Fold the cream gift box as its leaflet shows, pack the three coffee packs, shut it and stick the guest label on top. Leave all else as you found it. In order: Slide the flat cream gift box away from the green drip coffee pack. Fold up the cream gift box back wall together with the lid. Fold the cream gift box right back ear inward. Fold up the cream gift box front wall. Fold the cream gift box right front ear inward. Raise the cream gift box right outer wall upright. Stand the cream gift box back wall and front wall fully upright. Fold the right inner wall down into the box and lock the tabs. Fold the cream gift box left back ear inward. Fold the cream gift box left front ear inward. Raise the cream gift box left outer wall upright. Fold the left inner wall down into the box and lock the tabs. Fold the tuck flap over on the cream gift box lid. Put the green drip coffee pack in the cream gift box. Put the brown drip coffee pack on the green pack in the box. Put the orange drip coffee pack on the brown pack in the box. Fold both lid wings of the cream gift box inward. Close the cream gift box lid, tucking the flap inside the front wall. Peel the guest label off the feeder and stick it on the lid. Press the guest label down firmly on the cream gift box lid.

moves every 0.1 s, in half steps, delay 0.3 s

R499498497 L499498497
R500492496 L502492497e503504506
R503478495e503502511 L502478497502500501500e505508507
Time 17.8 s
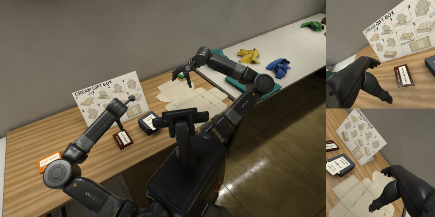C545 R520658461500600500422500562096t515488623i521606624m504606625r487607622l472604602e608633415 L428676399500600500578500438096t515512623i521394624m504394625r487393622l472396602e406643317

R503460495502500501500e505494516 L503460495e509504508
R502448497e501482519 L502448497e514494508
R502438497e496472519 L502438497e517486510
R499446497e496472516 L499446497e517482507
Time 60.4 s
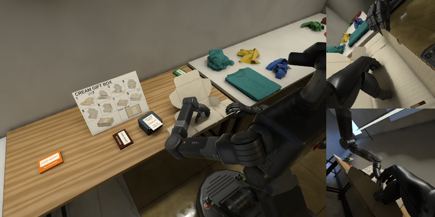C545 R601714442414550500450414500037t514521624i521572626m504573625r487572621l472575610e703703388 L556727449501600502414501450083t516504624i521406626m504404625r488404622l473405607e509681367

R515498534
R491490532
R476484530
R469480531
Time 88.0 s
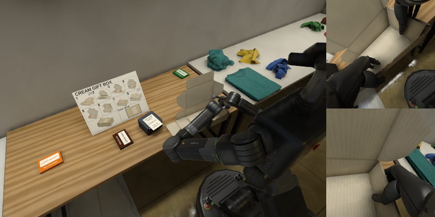C545 R588724469484599503521500598022t518520625i520565624m504548622r487559621l473561609e659709421 L560723425511595471533469411055t519455623i521394624m504376620r488394622l472396602e506680363

Rt495529488i499470489m500489496
Ri498471487
Rt493531488i498472487
hold
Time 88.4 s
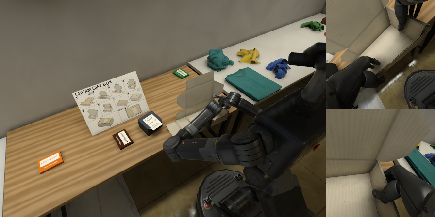C545 R589724469485599504522500598011t522524624i521559625m505542623r487551622l472553610e659709421 L560723425511595471533469411055t519455623i521394624m504376620r488394622l472396602e506680363

hold
hold
Rt491531488
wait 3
Rt490531488m500493495
hold
Rt489531488
hold
hold
R496504495506500501500t487527490i499479491 Lt500501500m501497500
R497506494517506503500t485520493i499482493m500495496
R498510492526512503500t484515495i499485494m500497497e517506482
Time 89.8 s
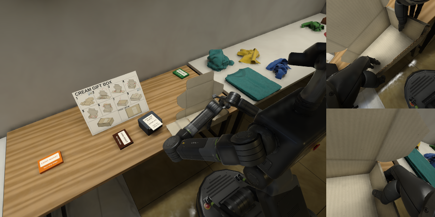C545 R589724469485599505523499597011t522524624i521558626m505541623r487547622l473549609e659709421 L560723425511595471533469411055t519455623i521394624m504376620r488394622l472396602e506680363

R499512490533514503500t486511496i499487495m500497498e518506480 Lt500499500
R499516490540516502500t487508498i501489496m500497499e514508476 Lt500499499
R500518488543518501500t488507498i500490496m499497499e509510473 Lm500498500
R500518488544516500500t489506499i500491497
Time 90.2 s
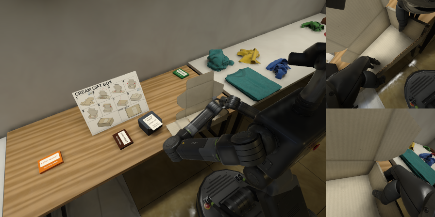C545 R589724469484597520530486594011t521524623i520557626m505543622r487547622l473549609e661710418 L560723425511595471533469411056t518456623i521394624m504376620r488394622l472396602e506680363

R500518488539512497500t490505499 Lt500498499
R500520491529510498500t490504499 Lm500498500
R501520494518506496500t491504499 L500518496
R502520497509502496500t497506499i499491497m501500500 L500510496m500499500
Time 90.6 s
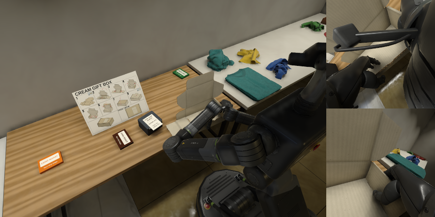C545 R589725468487586549542460582013t519523623i521558626m504543623r487547622l473549609e661712413 L560723425511595471533469411055t519455622i521394624m505376620r488394622l472396602e506680363

R501522498 L499500497
Rt496505499 L499486497
R501520498507502499500 L499476497
L500478500
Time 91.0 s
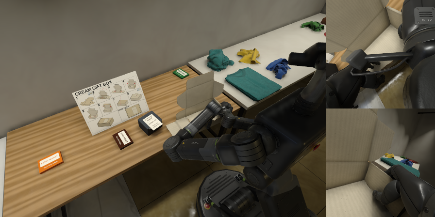C545 R589725467490582557544452576013t520523623i521558626m504544624r487547622l472549609e660712412 L560723425511595470533468411053t519453621i521394624m504375619r488394622l472396602e506680363

Rt495504500 L499490502
hold
hold
hold
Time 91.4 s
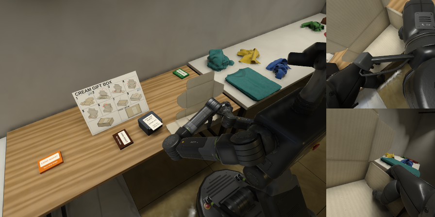C545 R589725467489582557544453576013t521523623i521558626m504545624r487547622l472549609e661712412 L560719424513593466532464413053t519453621i521394624m505375620r488394622l472396602e506679365

hold
L500500504
hold
hold
hold
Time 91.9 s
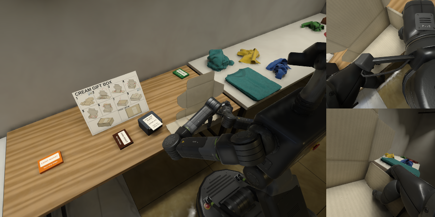C545 R589725467489582557544452576013t521524623i521558626m504545624r487547622l472549609e661712412 L560719424513593465532463413053t519453621i521394624m505375620r488394622l472396602e506679365

L499474502t496525503i500510501m499524505r500505500l500504502
L500450504500502500500i500515501m499530505r500511500l500508504
L501440514507516499500t497520502i500514501m500524504r500511500l500508504
L502450524515532497500i500512500m500513501r500511500e483470509
L502466533521544496500i500512500m500511500r500511500l500506503
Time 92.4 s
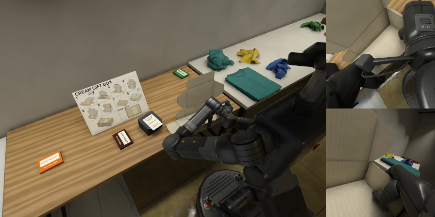C545 R589725467489582557544452576013t521524623i521558626m504545624r487547622l472549609e661712412 L560717424513593465532463413054t518458622i521397625m504381622r488395622l472397603e506678366

L503482539524550495500i500511500m500512500r500511500l500508502
L505488540524552495500i500511500m500512500r500511500l501511502
L503490539524552495500i500505500m500512500r500512500l500511500
L503490539525550496500t500503500m500507500r500508500l500507499
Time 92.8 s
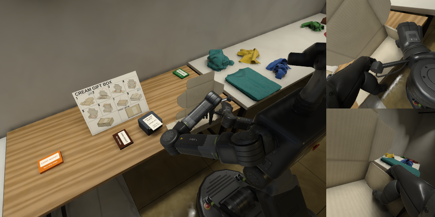C545 R589725467489582557544452576013t521524623i521558626m504545624r487547622l472549609e661712412 L560707430507596474510473404048t515478624i521418625m504411625r488412622l472407608e502672367

L502490540526550494500t500497500i500502500m500499500r500506500l499507498
L502490540526552494500t500501500m500502500l500495499
L502490540526552494500i500501500m500501500l500499500
L502492540525552496500t500496499i500503500m500504500l500503500
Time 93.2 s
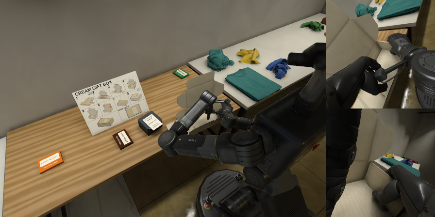C545 R589725467489582557544452576013t521524623i521558626m504545624r487547622l472549609e661712412 L561705438503599489473490404040t515480624i521425625m504424625r488425622l473422610e500671364

L502492540525552496500t500499500i500501500m500504500l500504500
L506492542525552496500t500497500i500502500m500501500l500503500
L511492545524552495500t500502500i500499500m500502500
L526496556524550495500t500502500m500501500
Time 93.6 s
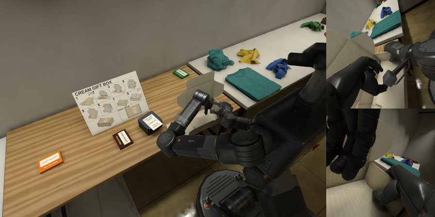C545 R589725467489582557544452576013t521524623i521558626m504545624r487547622l472549609e661712412 L562703447506600505440507420035t515477624i521428625m504425625r488427622l473424609e500670364

L542500563521544496500
L557504562515528497500
L562510553507512499500
L548522537
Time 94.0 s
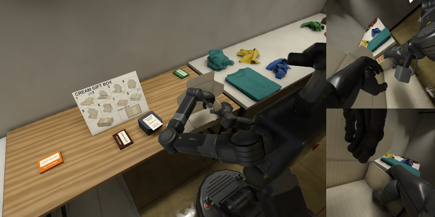C545 R589725467489582557544452576013t521524623i521558626m504545624r487547622l472549609e661712412 L566702457514597518417521448035t515478624i521428625m504428625r488427622l473425609e505671373

R500520500 L532530525e526506524
L514522512
L504508505
hold
